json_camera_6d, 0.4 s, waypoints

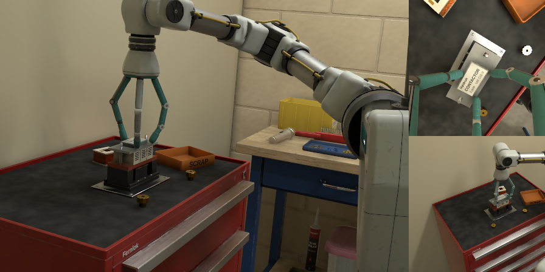R -152 7 1181, -7 97 22, 90 16 -40, 59, tips 0 -36 199, 31 18 200, -31 18 199. Base. Camera 392, 7 -97 -22
{"arm": {"position": [-0.152, 0.007, 1.181], "rotation": [0.428, -0.171, 0.888, 0.901, 0.157, -0.404], "gripper": 0.059, "thumb": [0.000, -0.036, 0.199], "index": [0.031, 0.018, 0.200], "middle": [-0.031, 0.018, 0.199]}, "base": [0.000, 0.000, 0.000]}

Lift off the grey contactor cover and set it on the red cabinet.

{"arm": {"position": [-0.153, 0.011, 1.182], "rotation": [0.427, -0.170, 0.888, 0.901, 0.159, -0.403], "gripper": 0.054, "thumb": [0.000, -0.031, 0.199], "index": [0.026, 0.015, 0.200], "middle": [-0.026, 0.016, 0.199]}, "base": [0.000, 0.000, 0.000]}
